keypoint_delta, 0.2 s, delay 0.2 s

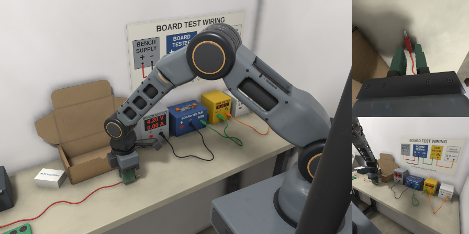R -149 598 650, 0 100 0, 48 0 -88, 21. Base. Camera 623, 0 51 86, 100 0 0

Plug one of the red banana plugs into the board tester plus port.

R500513502500501499500501499 B500500500
